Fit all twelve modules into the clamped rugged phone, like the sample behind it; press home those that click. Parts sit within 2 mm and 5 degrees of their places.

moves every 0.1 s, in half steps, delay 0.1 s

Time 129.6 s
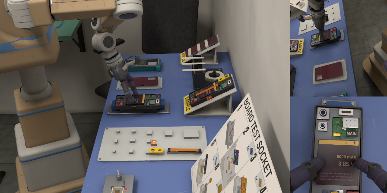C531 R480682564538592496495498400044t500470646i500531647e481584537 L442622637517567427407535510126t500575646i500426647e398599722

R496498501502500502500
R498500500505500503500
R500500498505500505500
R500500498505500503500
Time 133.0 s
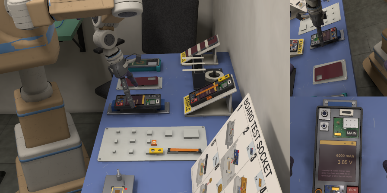C531 R480679564534594499495501400126t500426647i500573647e482581532 L442622637517567427407535510126t500575646i500426647e398599722

R500494490t500512500i500488500
R504490479500500502500t500512500
R509488464501500506500t500510499i500490499
R512490449500500508500t500506499i500490499
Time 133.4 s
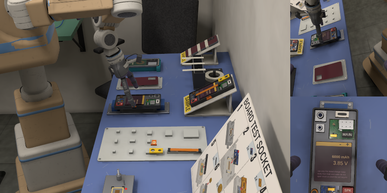C531 R480678561533594499495501400108t500438647i500562647e481581529 L442622637517567427407535510126t500575646i500426647e398599722

R517492431500500510500t500505500i500489500
R521494420500500512500t500505500i500488500
R523496412500502512500t500506500i500487497e451512369
R526500405501502514500t500508500i500488494
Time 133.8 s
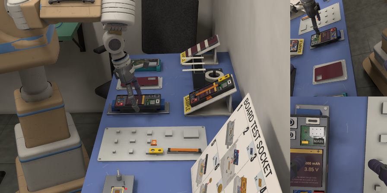C531 R485677546526597499494501400088t500445646i500549647e477579507 L442622636517567427407535510126t500575646i500426647e398599722

R526504403501500514500t500508500i500487487
R527506401501500514500t500508499i500488487
R526506403500500512500t500508496i500489490
R526510405498500513500t500508492i500490495
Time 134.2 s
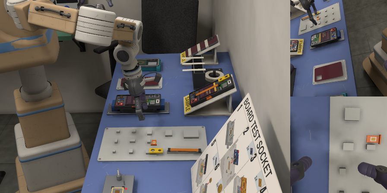C531 R490679525515599500493501400061t500454646i500532633e464582484 L442622636517567427407535510126t500575646i500426647e398599722

R524514414498500513500t500509489i500491498
R520516418500500512500t500512488i500495500
R518518427500500510500t500510491i500495500
R516522438500500508500t500508495
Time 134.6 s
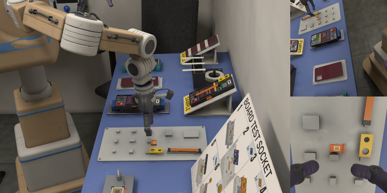C531 R495682507506600501493501400039t500468633i500523631e457584476 L442622636517567427407535510126t500575646i500426647e398598722

R513526451499500506500t500505499
R509526464499500504500t500505500
R503528475498500502500t500507500
R502526487t500505499i500497499
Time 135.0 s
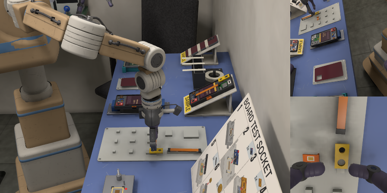C531 R498689497501600501493501400029t500475630i500520630e457586477 L442622636517567428407535510126t500575646i500426647e398598722

R499514494t500503500i500499500
R498502500500500500500t500499499i500497499
Rt500498500i500501500
Rt500501500
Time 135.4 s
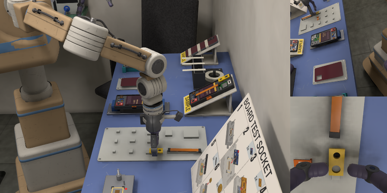C531 R498692496500600501493501400023t500478629i500519630e459588478 L442622636517567428407535510126t500575646i500426647e398598722

hold
hold
hold
R496496503
hold
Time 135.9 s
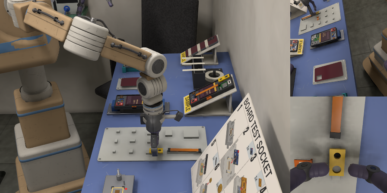C531 R498692496500600501493501400023t500480630i500520630e459588478 L442622636517567428407535510126t500575646i500426647e398598722

hold
hold
R498502502498500500500
R499508504
R498508502
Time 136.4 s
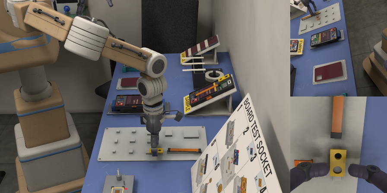C531 R498693496500600500493500400023t500480630i500520630e459588478 L442622636517567428407535510126t500575646i500426647e398598722

R498506500
hold
hold
hold
